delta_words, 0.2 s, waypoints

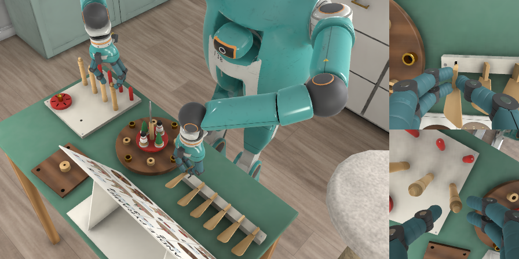R -232 849 947, 6 100 -2, 96 -6 -27, 31, tips 0 -25 146, 12 24 147, -12 24 146. L 22 912 659, -2 100 8, 70 7 -71, 1, tips 0 10 145, 12 -8 146, -12 -8 147. Base. Camera 976, 3 75 66, 100 -4 0

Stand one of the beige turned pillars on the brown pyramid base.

R right 0 open 1t500500500i500499500m500499500 L right 6 up 47 tipnear 2 cw 8 tipleft 2 close 1t500490496i500508497m500508497 B500500500
